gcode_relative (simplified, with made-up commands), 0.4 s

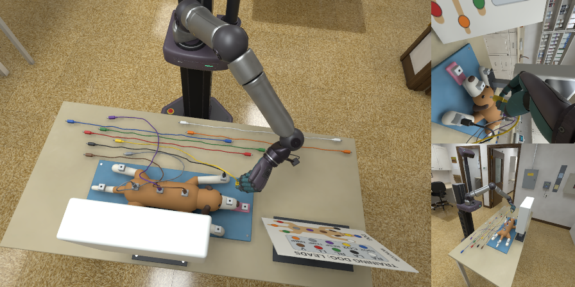R 621 257 173, 4 -72 -69, 100 -1 6, 1, tips 16 35 124, 16 58 126, 6 45 63, -10 43 56, -22 41 51. Base. Camera 920 159 1079, -44 0 -90, -12 99 5

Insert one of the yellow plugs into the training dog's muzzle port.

G91 G1 X22.1 Y-7.6 Z-31.4 A-3.8 B-0.3 C0.2 S0.0
M100 (thumb) 1.0 2.0 -1.0
M100 (index) 0.7 -1.2 -1.1
